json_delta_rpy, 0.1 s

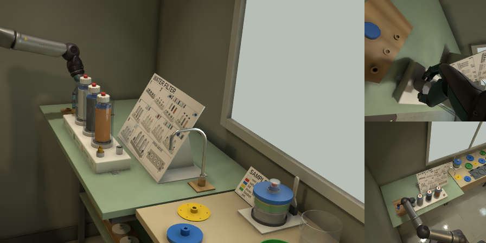R 597 203 83, -41 -32 -85, 89 -33 -31, 34, tips 15 22 124, 24 72 125, 6 70 124, -9 40 63, -21 39 57. Base. Camera 90 -1597 744, 46 82 -35, 89 -46 8

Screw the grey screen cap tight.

{"arm": {"position": {"x": 0.5, "y": 1.2, "z": 0.6}, "rotation": {"roll": 0.2, "pitch": -0.2, "yaw": 10.6}, "grip": 0.42, "thumb": {"thumb_x": 0.6, "thumb_y": -2.7, "thumb_z": 0.1}, "index": {"index_x": 0.0, "index_y": 1.8, "index_z": 0.1}, "middle": {"middle_x": 0.0, "middle_y": 2.9, "middle_z": 0.1}}}
